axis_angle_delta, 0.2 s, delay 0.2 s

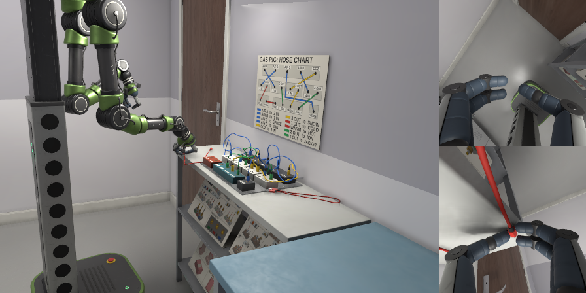R 521 -3 855, 19 59 -78, -87 47 14, 7, tips 0 -13 129, 12 12 131, -12 11 131. L 358 341 1058, 11 33 -94, 48 -84 -24, 16, tips 0 17 130, 12 -16 131, -12 -16 130. Base. Camera -283 -1559 1334, 54 81 -24, 84 -54 3

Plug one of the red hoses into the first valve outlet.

right position: 0.0 0.0 -0.2; rotation: -0.35 0.89 -0.28 0.2; gripper: 0.0; thumb: 0.0 0.6 -0.3; index: 0.0 -0.6 -0.2; middle: 0.0 -0.6 -0.2
left position: 0.0 0.0 0.0; gripper: 1.6; thumb: 0.0 0.0 0.0; index: 0.0 0.1 0.0; middle: 0.0 0.1 0.0
base: 0.0 0.0 0.0
